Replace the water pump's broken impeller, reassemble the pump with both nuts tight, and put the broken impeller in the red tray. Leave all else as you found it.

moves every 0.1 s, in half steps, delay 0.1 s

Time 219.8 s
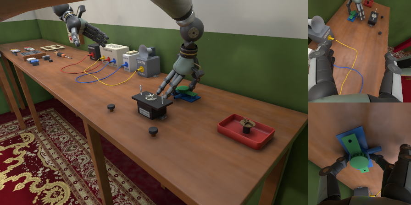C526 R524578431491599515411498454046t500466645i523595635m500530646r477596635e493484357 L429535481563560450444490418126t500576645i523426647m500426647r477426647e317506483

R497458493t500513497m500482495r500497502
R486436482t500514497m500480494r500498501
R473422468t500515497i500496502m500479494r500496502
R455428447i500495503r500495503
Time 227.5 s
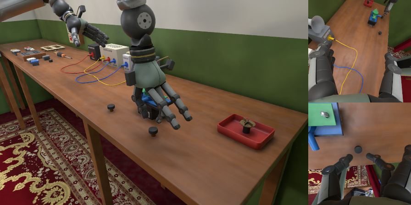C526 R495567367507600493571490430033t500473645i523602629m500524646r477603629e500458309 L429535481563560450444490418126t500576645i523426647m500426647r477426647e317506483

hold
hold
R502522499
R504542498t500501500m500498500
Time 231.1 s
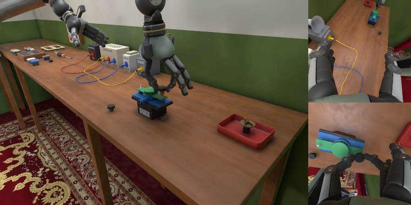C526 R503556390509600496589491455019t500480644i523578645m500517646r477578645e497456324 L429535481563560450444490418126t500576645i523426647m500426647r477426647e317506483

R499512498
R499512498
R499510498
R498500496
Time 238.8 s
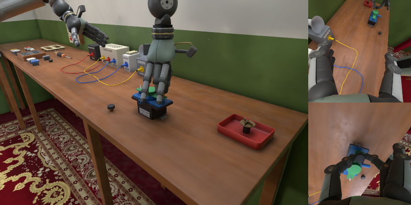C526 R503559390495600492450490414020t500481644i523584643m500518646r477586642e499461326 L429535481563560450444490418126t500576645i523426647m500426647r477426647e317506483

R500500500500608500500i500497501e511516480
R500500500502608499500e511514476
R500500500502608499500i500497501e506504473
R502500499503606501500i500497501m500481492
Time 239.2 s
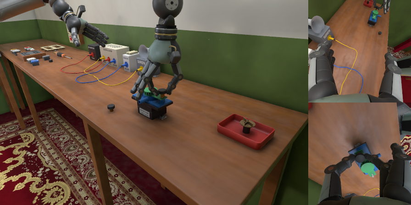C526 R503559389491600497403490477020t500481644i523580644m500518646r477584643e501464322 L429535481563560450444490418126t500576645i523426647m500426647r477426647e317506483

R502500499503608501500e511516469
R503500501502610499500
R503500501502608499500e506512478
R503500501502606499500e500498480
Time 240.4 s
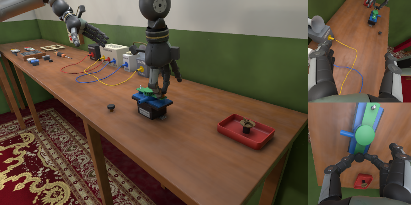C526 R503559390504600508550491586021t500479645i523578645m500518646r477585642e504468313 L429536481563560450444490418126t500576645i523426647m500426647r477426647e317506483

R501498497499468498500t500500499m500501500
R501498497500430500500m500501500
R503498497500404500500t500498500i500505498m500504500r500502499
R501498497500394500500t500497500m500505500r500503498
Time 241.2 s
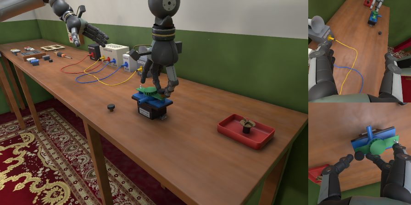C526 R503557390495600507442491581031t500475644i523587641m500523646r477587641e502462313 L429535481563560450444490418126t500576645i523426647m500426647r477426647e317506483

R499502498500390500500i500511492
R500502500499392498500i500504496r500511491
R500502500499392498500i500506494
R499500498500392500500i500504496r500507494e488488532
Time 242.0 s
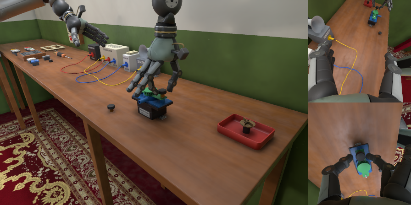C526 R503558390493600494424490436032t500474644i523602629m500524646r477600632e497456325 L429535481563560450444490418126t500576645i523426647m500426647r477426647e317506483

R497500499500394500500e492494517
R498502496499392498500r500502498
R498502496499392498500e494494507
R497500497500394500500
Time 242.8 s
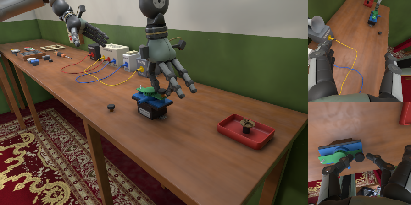C526 R503558390506600493569491428031t500475644i523602629m500524646r477603629e495453328 L429535481563560450444490418126t500576645i523426647m500426647r477426647e317506483

R498504496499400498500t500506501
R498504496500436500500t500503501m500495500
Rt500504500m500495500
Rt500499500m500495500
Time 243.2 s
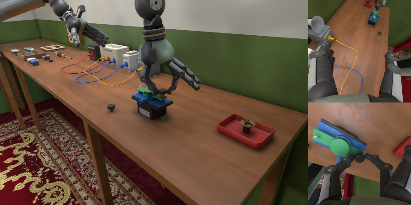C526 R503559390509600498597490479023t500478645i523602629m500519646r477603629e494450326 L429535481563560450444490418126t500576645i523426647m500426647r477426647e317506483

Rt500503499m500497499
R498502496500508500500t500508497i500497503m500491496r500496503
R499502498500546500500t500513495i500495504m500484493r500494505
R499502498500586500500t500514495i500494505m500482492r500494505
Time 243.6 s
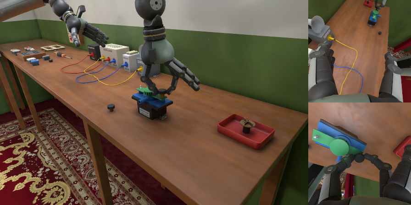C526 R503559390509600497595490472021t500479645i523601630m500518646r477601631e494451326 L429535481563560450444490418126t500576645i523426647m500426647r477426647e317506483

R501500497503602501500i500494505m500482493r500494505
R501500497503606501500t500512496i500494505r500494505
R499500498500608500500i500493505r500493505
R499500498500608500500i500493504r500493504
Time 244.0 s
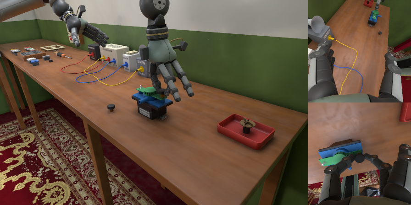C526 R503559390504600492548491413019t500480644i523594636m500517646r477594636e496456327 L429535481563560450444490418126t500576645i523426647m500426647r477426647e317506483

R499500498500608500500i500493504r500493504e511520500
R499500498503608501500i500493504r500493504e507514497
R499500498503608501500i500493504r500493504e504504494
R500500500501608502500i500493504r500493504
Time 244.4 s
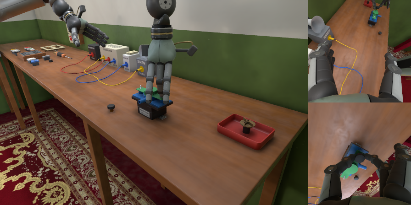C526 R503559390498600491479490403019t500480644i523586641m500518646r477586641e499460327 L429535481563560450444490418126t500576645i523426647m500426647r477426647e317506483

R500500500500606500500i500494503e511514484
R500500500502610499500e506506480
R500500500502608499500
R500500500503606501500e511518471
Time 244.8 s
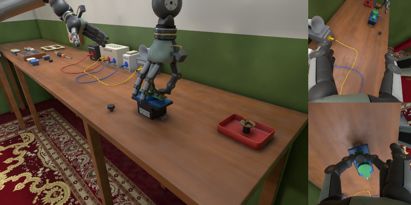C526 R503559389491600495409490459019t500481644i523579645m500518646r477580645e501462323 L429535481563560450444490418126t500576645i523426647m500426647r477426647e317506483

R500500500503606501500
R501500502502606499500e508510473
R503500501502608499500e503500477
R503500501502610499500
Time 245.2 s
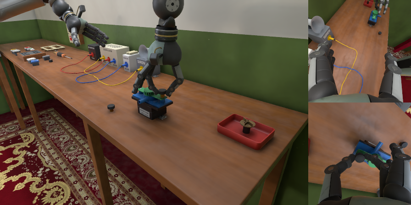C526 R503559389491600503408490537020t500481644i523579645m500518646r477579645e503466317 L429535481563560450444490418126t500576645i523426647m500426647r477426647e317506483

R503500501502608499500
R503500501502608499500e505512482
R503500501502608499500e498490490
R503500501502608499500e497488497
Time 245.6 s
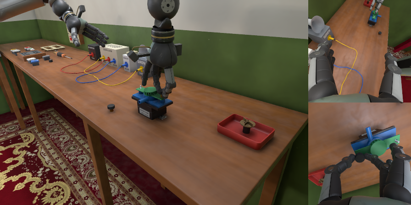C526 R503559389496600508465491593020t500481644i523579645m500518646r477579645e504469312 L429535481563560450444490418126t500576645i523426647m500426647r477426647e317506483

R503500501502608499500
R504500500502604499500t500509497i500499500m500486494e495488509
R504500498502582499500t500503499m500495499
R504500498501552497500t500501500i500501500m500501500e497490508
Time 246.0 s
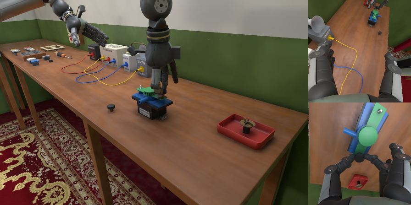C526 R502559390503600508541491591020t500480645i523578645m500517646r477579645e504467313 L429535481563560450444490418126t500576645i523426647m500426647r477426647e317506483

R503500497502508499500t500500499i500501500m500501500
R503498497502468499500m500502500
R503498497501430497500t500500499e495488493
R502496499499404498500t500498500m500503500
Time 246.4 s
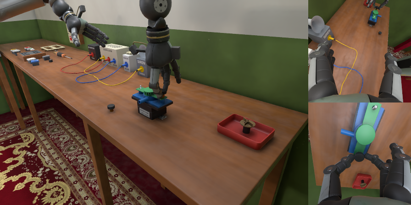C526 R503558390503600509537490592024t500478644i523579645m500519647r477579645e503466312 L429535481563560450444490418126t500576645i523426647m500426647r477426647e317506483

R502498499499392498500t500496500m500504500
R501500497500390500500e493482505
R501500497500392500500t500498500i500501499r500502499
R501500497499394498500i500512493m500502500r500512493
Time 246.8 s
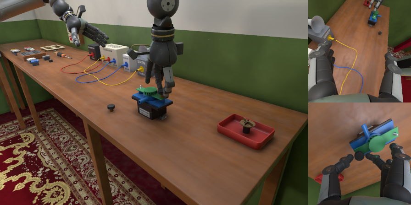C526 R503558390496600509459490591030t500475644i523579645m500523647r477579645e502463312 L429535481563560450444490418126t500576645i523426647m500426647r477426647e317506483

R499502498499394498500i500514492r500517490e487478525
R500502500500392500500i500514492r500517489
R500500500500392500500i500512492r500511492
R499502498499392498500i500510492r500506495
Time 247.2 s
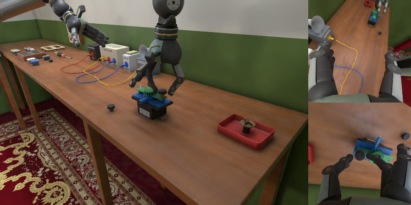C526 R503558390491600504410490542032t500474644i523592638m500524647r477595636e500459317 L429535481563560450444490418126t500576645i523426647m500426647r477426647e317506483

R499502498499394498500i500507494r500504496e488488533
R499502498499392498500t500499500r500503497e493496529
R499502498500392500500r500504497
R497500499500392500500e491496526
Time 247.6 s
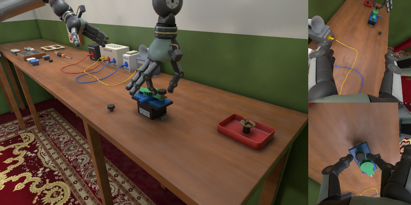C526 R503558390492600495412490453033t500474644i523602630m500524647r477599633e497456324 L429535481563560450444490418126t500576645i523426647m500426647r477426647e317506483

R497500499499392498500
R497502499499390498500r500501499e491492519
R497502499500390500500e495496513
R498502496500392500500
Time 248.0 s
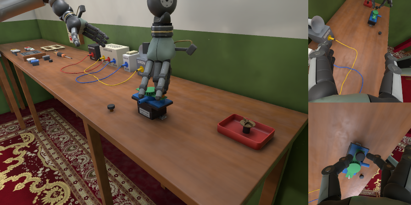C526 R503557390497600491465490407033t500474645i523602630m500524647r477603629e495454328 L429535481563560450444490418126t500576645i523426647m500426647r477426647e317506483

R498502496499394498500e496494502
R499502498499392498500
R498504496500394500500e501498493
R497504497500392500500t500501501m500498500e504500485
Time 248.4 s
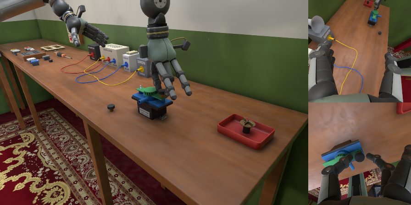C526 R503558390505600492553490416033t500474644i523602630m500524647r477602629e494453329 L429535481563560450444490418126t500576645i523426647m500426647r477426647e317506483

R496506495500392500500t500504501m500495500
R498506496500398500500t500506501
R499504498499436498500t500504500m500495500
Rt500505500m500495500
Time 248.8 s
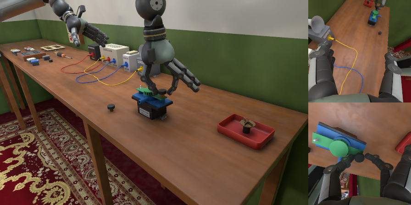C526 R503559390509600497595491469026t500477645i523602630m500521647r477602629e495451326 L429535481563560450444490418126t500576645i523426647m500426647r477426647e317506483

R500502496500498500500t500500499m500495500
R500502496t500505499i500499501m500494498r500499501
R500502496500508500500t500509497i500494505m500488495r500495504
R499502498501546502500t500513495m500484493r500494505
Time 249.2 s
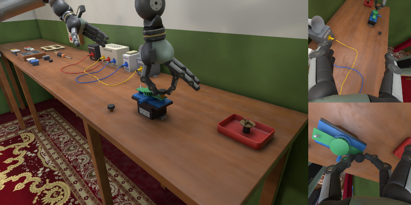C526 R503559390509600498597490478021t500479645i523602630m500518647r477602630e494451325 L429535481563560450444490418126t500576645i523426647m500426647r477426647e317506483

R499502498501586502500i500494505r500494505
R501500497502604499500t500513495i500494505m500482492r500494505
R501500497502608499500i500493505r500494505
R501500497501606502500i500493505r500493505e508520509
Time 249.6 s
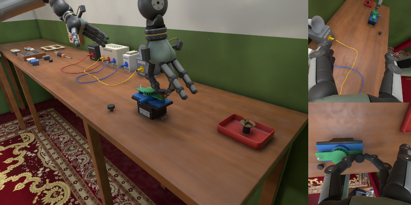C526 R503559390507600493572491431019t500480645i523595635m500517646r477596635e496455327 L429536481563560450444490418126t500576645i523426647m500426647r477426647e317506483

R501500497501608502500r500494504
R499502498500608500500i500495503r500497502
R499500498500608500500r500496502e509518496
R499500498501606502500e502504495
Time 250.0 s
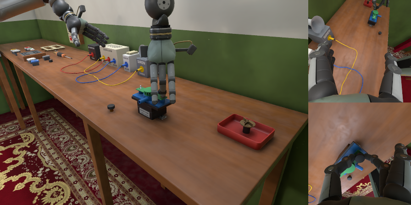C526 R503559390499600490488490401019t500480644i523587641m500518646r477589640e499460327 L429535481563560450444490418126t500576645i523426647m500426647r477426647e317506483

R500500500503608501500i500496502m500482493r500497502
R500500500502610499500r500496502e510514483
R502500499500608500500e505504482
R500500500501606502500i500497502r500498501
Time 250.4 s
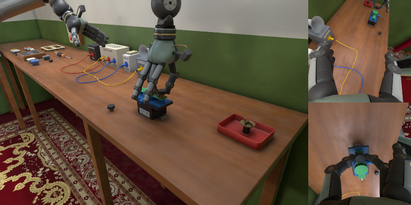C526 R503559389492600494420490441019t500481644i523583643m500518646r477584643e500463324 L429535481563560450444490418126t500576645i523426647m500426647r477426647e317506483

R500500500503608501500i500497501r500498501e513518470
R502500499502606499500
R500500500502608499500e507510475
R500500500502610499500t500511496i500497501m500481492r500498501e502502475
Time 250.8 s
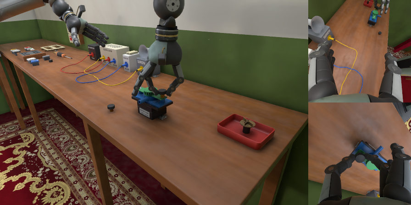C526 R503559389490600501402490518019t500481644i523580644m500518646r477582644e503466318 L429535481563560450444490418126t500576645i523426647m500426647r477426647e317506483

R503500501502608499500
R503500501503608501500e506514480
R503500501503606501500
R503500501502608499500e499496492
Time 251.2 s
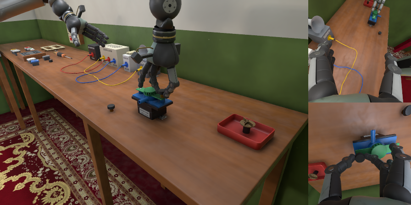C526 R503559389494600508446490584019t500481644i523578645m500518646r477580644e504468312 L429535481563560450444490418126t500576645i523426647m500426647r477426647e317506483

R503500501502608499500e496488500
R504500500502608499500
R504500500502604499500t500509497m500486495e496488511
R504500498500582500500t500504499m500496499
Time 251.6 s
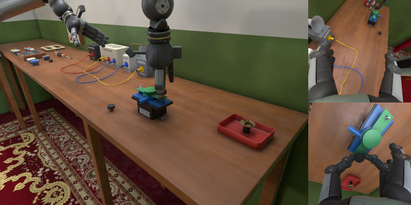C526 R502559390501600509524491597020t500480645i523578645m500517646r477580644e504469311 L429535481563560450444490418126t500576645i523426647m500426647r477426647e317506483

R504500498500552500500t500501500m500501500e496490511
R506500498502510499500t500500499m500501500
R503498497501468497500m500501500
R503498497501430497500t500500499m500501500
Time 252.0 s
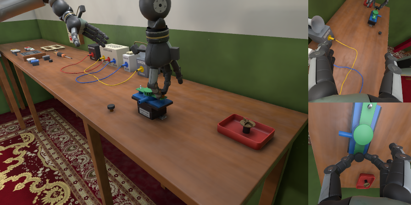C526 R503559390504600508548491587023t500478645i523578645m500519646r477580644e503466313 L429535481563560450444490418126t500576645i523426647m500426647r477426647e317506483

R501498497499404498500t500498500m500503500e495486493
R501498497499394498500t500496500m500504500
R499498498500390500500t500497500i500502499m500504500r500501499e492482508
R501500497500392500500i500512494r500512493
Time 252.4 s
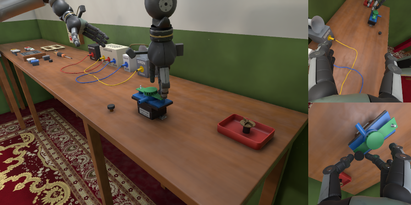C526 R503558390498600509479490597028t500476645i523578645m500522646r477580644e503464312 L429535481563560450444490418126t500576645i523426647m500426647r477426647e317506483

R501502497499392498500i500514492m500502500r500514492
R501502497499394498500i500514492r500515491e488478527
R500500500500390500500i500513491r500510492
R500500500500394500500i500510492r500505496
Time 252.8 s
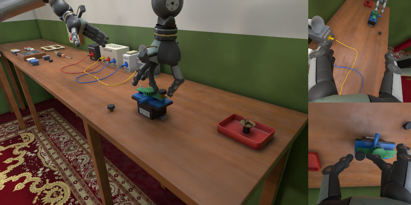C526 R503558390492600505414490551032t500474645i523592637m500524647r477595635e501460315 L429535481563560450444490418126t500576645i523426647m500426647r477426647e317506483

R500502500499392498500i500508494r500504497
R499502498499394498500i500505496e488486533
R499502498500392500500r500504496e493496529
R499502498500392500500r500504496
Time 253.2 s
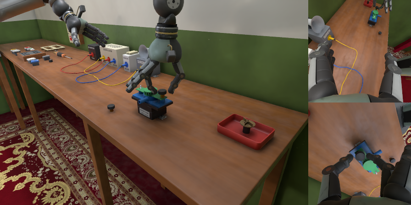C526 R503558390491600497405490472032t500474645i523602629m500524647r477599632e498456322 L429535481563560450444490418126t500576645i523426647m500426647r477426647e317506483

R497502499501394497500e491496526
R497500499501392497500
R497502497500394500500e487488521
R497500499500392500500e494494516
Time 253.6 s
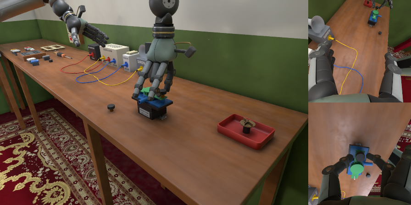C526 R503558390496600492455491411032t500474645i523602629m500524647r477602629e496455327 L429535481563560450444490418126t500576645i523426647m500426647r477426647e317506483

R498502496499392498500
R498502496499392498500e499498503
R498502496499394498500
R498504496500392500500e500500491
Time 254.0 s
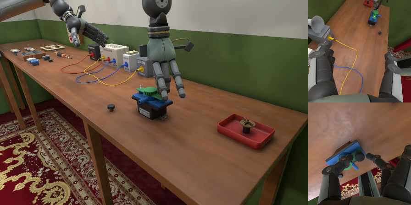C526 R503558390503600491535490407032t500474645i523602629m500524647r477603629e495453329 L429535481563560450444490418126t500576645i523426647m500426647r477426647e317506483

R499504498500392500500t500501500m500498500e503500488
R498506496500392500500t500504500m500495500
R497504497499398498500
R497504497499438498500t500504500m500495500
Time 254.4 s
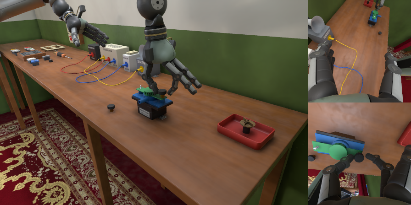C526 R503559390508600496592491462027t500477644i523602629m500522647r477603629e495452326 L429535481563560450444490418126t500576645i523426647m500426647r477426647e317506483

R499502498500480500500t500499500m500495500
R501502497m500495500
Rt500503499i500499501m500494498r500499501
R498502496502508499500t500509498i500495504m500488495r500496504
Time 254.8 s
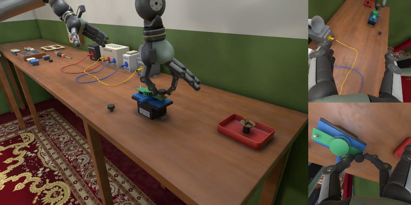C526 R503559390509600498597490479023t500477645i523602629m500518647r477603629e494451325 L429535481563560450444490418126t500576645i523426647m500426647r477426647e317506483

R499502498503546501500t500512496i500494505m500484493r500494505
R499502498501586502500i500494505m500484493r500494505
R499502498501604502500t500512496i500494505m500482492r500494505
R500500500500606500500t500514495i500494505m500479490r500494505
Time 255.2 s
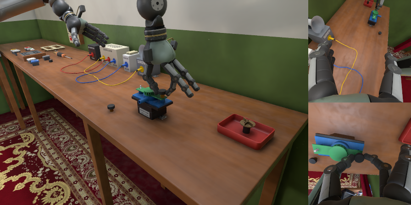C526 R503559390507600494579491439020t500479644i523597634m500517646r477597634e496453326 L429535481563560450444490418126t500576645i523426647m500426647r477426647e317506483

R500500500500608500500t500515494i500493505m500475488r500493505e507520510
R500500500501610502500t500517493m500473486
R500500500501608502500t500518492m500471485r500496502
R500500500502608499500i500497502r500495503e509516496
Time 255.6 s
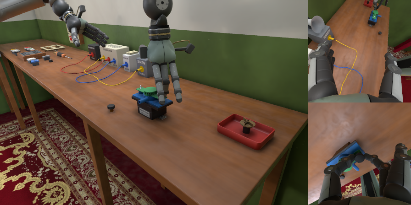C526 R503559390500600490509490401019t500480644i523589640m500517646r477589639e498459328 L429535481563560450444490418126t500576645i523426647m500426647r477426647e317506483

R502500499502608499500t500518493i500497502r500494503e504504494
R502500499503608501500r500494503
R502500499503608501500e510514483
R502500499501610502500r500495502e505502481
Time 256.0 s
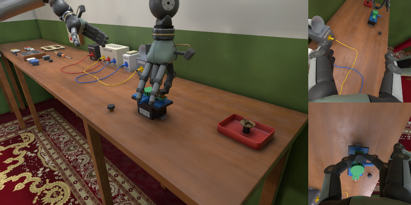C526 R503559389494600493434490425019t500481644i523586642m500517646r477583643e500462325 L429535481563560450444490418126t500576645i523426647m500426647r477426647e317506483

R502500499501610502500
R502500499502608499500
R502500499502608499500i500501499r500498501e511520471
R502500499503608501500e504504474
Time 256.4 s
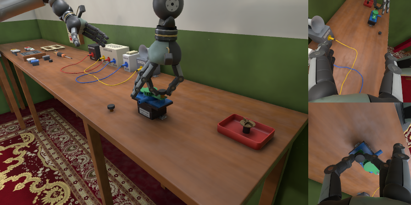C526 R503559389490600500401490497019t500481644i523586642m500517646r477579644e502466320 L429535481563560450444490418126t500576645i523426647m500426647r477426647e317506483

R502500499503610501500i500500499e502500475
R502500499502606499500i500498501
R504500498502608499500i500496502
R504500498503610501500i500494503e506516484
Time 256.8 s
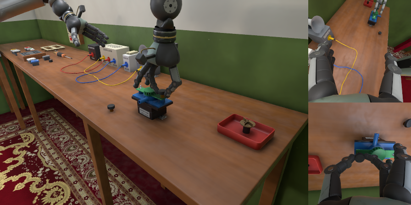C526 R503559389493600507430490571019t500480644i523585642m500517646r477578645e504468314 L429535481563560450444490418126t500576645i523426647m500426647r477426647e317506483

R504500498503608501500e499498494
R504500498502608499500e496488500
R502500499500608500500i500497501
R504500498503604501500t500514495m500477490e494486511
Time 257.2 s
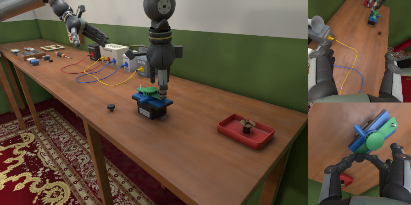C526 R503559389499600510494490599019t500480644i523580644m500517646r477578645e504469311 L429535481563560450444490418126t500576645i523426647m500426647r477426647e317506483

R504500498502584499500t500505498i500501500m500492497
R504500498502552499500t500500499m500501500e496490511
R503500497502510499500t500499500
R503498497499468498500m500501500
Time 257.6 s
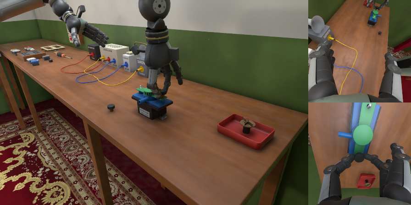C526 R503559390505600508553491584022t500478644i523581644m500518646r477578645e504467313 L429535481563560450444490418126t500576645i523426647m500426647r477426647e317506483

R503496497499432498500m500501500
R501496497500410500500t500498500m500503500e495486493
R501498497500400500500t500497500
R499500498499400498500
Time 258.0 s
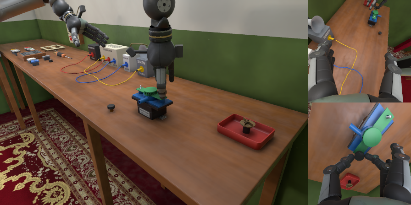C526 R503558389500600510502490600025t500477644i523581644m500520646r477578645e503465312 L429535481563560450444490418126t500576645i523426647m500426647r477426647e317506483

R499502498499398498500i500510494m500503500r500511494e493484509
R502502499500400500500i500516490r500514492
R502500499500398500500t500499500i500516489r500514492e489478520
R500500500500398500500i500511492r500512492
